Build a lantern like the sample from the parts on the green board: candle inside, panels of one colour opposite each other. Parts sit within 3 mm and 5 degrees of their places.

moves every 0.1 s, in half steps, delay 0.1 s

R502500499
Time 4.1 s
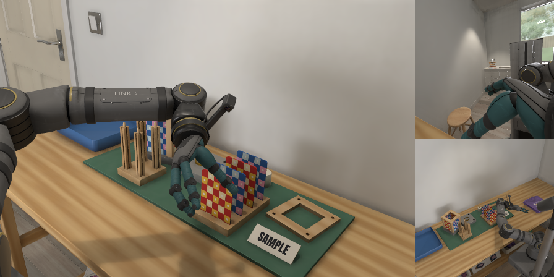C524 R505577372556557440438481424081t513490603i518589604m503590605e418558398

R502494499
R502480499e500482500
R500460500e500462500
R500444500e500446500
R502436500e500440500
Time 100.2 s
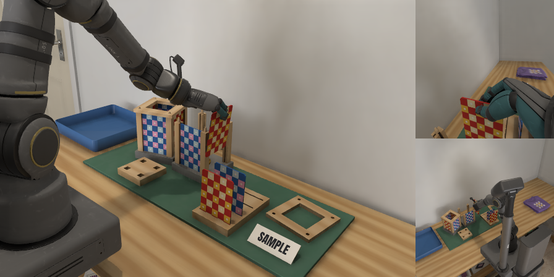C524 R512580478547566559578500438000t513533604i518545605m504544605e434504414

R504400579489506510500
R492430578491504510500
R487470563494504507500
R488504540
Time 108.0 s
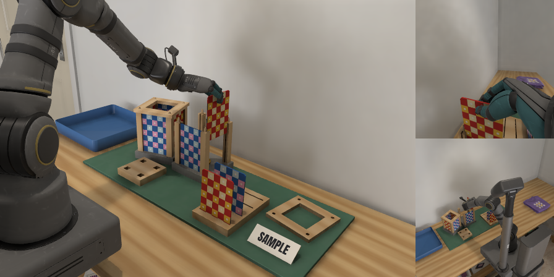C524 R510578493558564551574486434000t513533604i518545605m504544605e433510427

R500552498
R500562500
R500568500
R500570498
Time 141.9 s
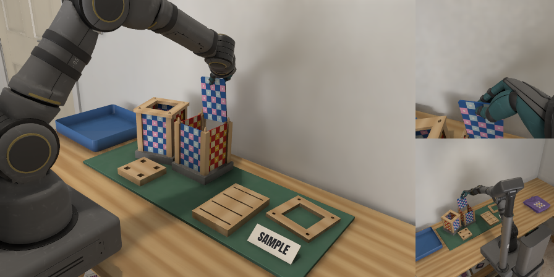C524 R507572512458571556577495564000t513532604i518544605m503545605e455513419

R507520497505492505500
R512522493508494510500
R515522489511498513500
R515520489511498513500
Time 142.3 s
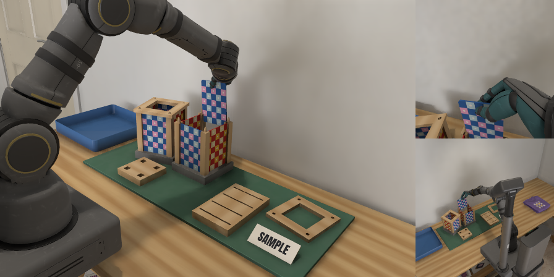C524 R508575512455570556575496566000t513532604i518544605m503545605e457515419

R512514493
R507508496505500505500
hold
hold
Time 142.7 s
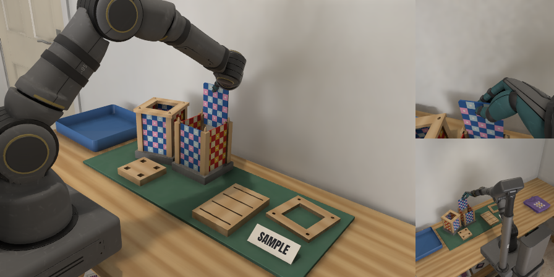C524 R510577511451564559575497567000t513532604i518544605m503545605e460517419

hold
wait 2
R500516498
R500534498
R500554498
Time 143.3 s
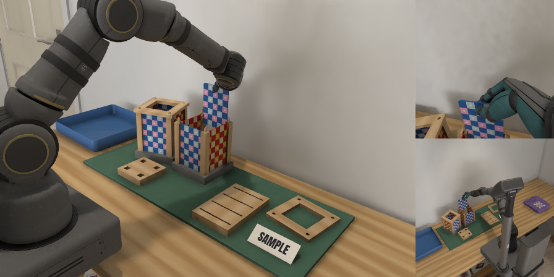C524 R510578511450564559575497566000t513532604i518544605m503545605e460517419

R500562498
R500566498
R500568498
R500570498
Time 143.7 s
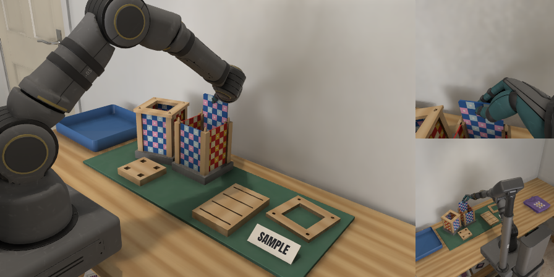C524 R510587511450564559575497566000t513532604i518544605m503545605e463520420

R500568500
R500558500
R500544500
R500532498
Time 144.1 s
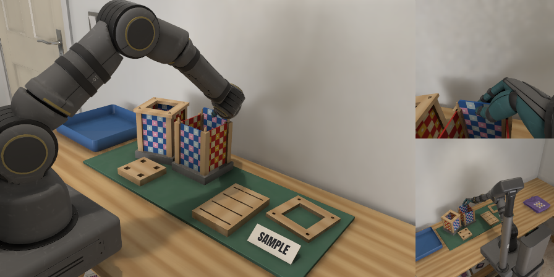C524 R510597511450564559575497566000t513532604i518544605m503545605e467525422

R500524498
hold
hold
hold
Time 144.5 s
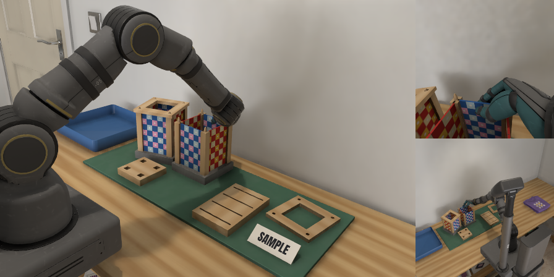C524 R510602511450564559575497566000t513532604i518544605m503545605e469527423

hold
Rt501503499i500498499m500499499
R500498500t499500500i500499500m500499500
Rt500499500i500501500m500501500
Rt500498500i500502500m500502500
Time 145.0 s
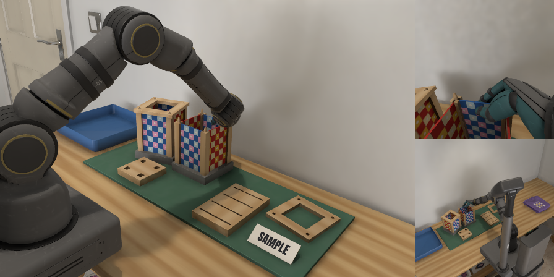C524 R510602511450564559575497566001t512532604i518544606m503546605e469527423

Rt500498500i500503500m500503500
Rt500497500i500503500m500503500
Rt500493500i500509500m500508500
Rt500495500
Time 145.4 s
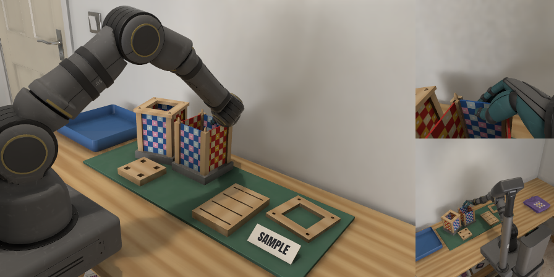C524 R510602511450564559575497566006t512529604i518547606m503549605e469527423

hold
R505492497
R511476488
R520456478t500496500i500504500m500503500
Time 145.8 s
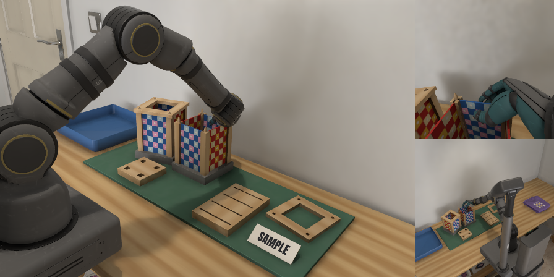C524 R510601510450564559575497566017t512525604i518555606m503555605e468527423

R528434470497500497500t500490500i500509500m500509500
R536428459490500491500t500488500i500511500m500511500
R542442444481502483500
R551466424473502477500
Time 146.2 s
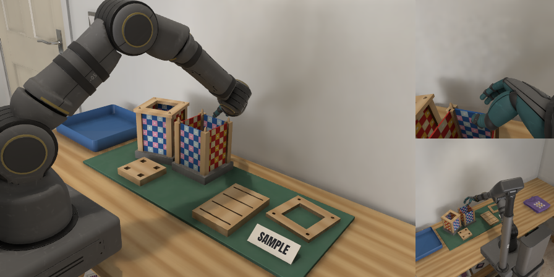C524 R514592506452567557575497566035t512516604i518564606m503564605e466523421

R558494403469502476500
R563514388469502476500
R566528378472502479500e507490471
R567536374474502479500
